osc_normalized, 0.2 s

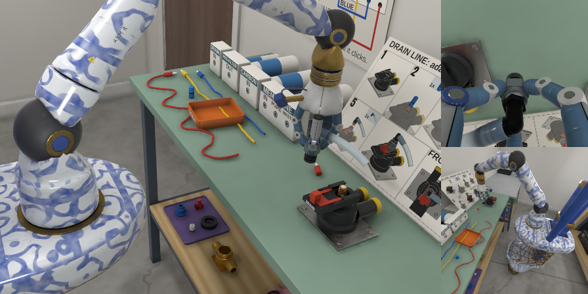R 572 -85 113, -1 2 -100, 64 76 1, 24, tips 0 -20 146, 17 10 146, -17 10 147. Base. Camera -20 -788 674, 39 74 -54, 89 -45 3

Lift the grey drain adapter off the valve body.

[0.003, 0.031, -0.219, 0.007, 0.004, 0.017, 0.88, 0.000, 0.023, -0.017, -0.026, -0.015, -0.022, 0.024, -0.014, -0.028, 0.000, 0.000, 0.000]
